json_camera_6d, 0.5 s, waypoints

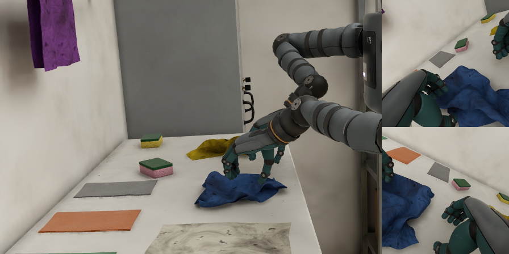R 190 77 1315, -12 99 2, -96 -12 25, 47, tips 14 15 124, 21 78 126, 3 77 125, -12 78 122, -28 78 109. L 131 108 1149, -7 89 45, 88 27 -39, 46, tips 15 -16 124, 21 -78 125, 4 -77 125, -12 -77 121, -28 -79 109. Camera 401, -8 -98 -19
{"right": {"position": [0.190, 0.077, 1.315], "rotation": [-0.250, -0.007, -0.968, -0.961, -0.124, 0.249], "gripper": 0.047, "thumb": [0.014, 0.015, 0.124], "index": [0.021, 0.078, 0.126], "middle": [0.003, 0.077, 0.125], "ring": [-0.012, 0.078, 0.122], "little": [-0.028, 0.078, 0.109]}, "left": {"position": [0.131, 0.108, 1.149], "rotation": [0.465, -0.373, 0.803, 0.883, 0.267, -0.387], "gripper": 0.046, "thumb": [0.015, -0.016, 0.124], "index": [0.021, -0.078, 0.125], "middle": [0.004, -0.077, 0.125], "ring": [-0.012, -0.077, 0.121], "little": [-0.028, -0.079, 0.109]}}

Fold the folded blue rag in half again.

{"right": {"position": [0.178, 0.098, 1.276], "rotation": [-0.165, -0.141, -0.976, -0.947, -0.255, 0.197], "gripper": 0.046, "thumb": [0.015, 0.016, 0.124], "index": [0.021, 0.077, 0.126], "middle": [0.003, 0.078, 0.126], "ring": [-0.012, 0.078, 0.122], "little": [-0.027, 0.080, 0.109]}, "left": {"position": [0.126, 0.119, 1.160], "rotation": [0.510, -0.471, 0.720, 0.839, 0.456, -0.296], "gripper": 0.047, "thumb": [0.015, -0.016, 0.124], "index": [0.021, -0.078, 0.125], "middle": [0.004, -0.078, 0.125], "ring": [-0.012, -0.077, 0.121], "little": [-0.028, -0.079, 0.109]}}
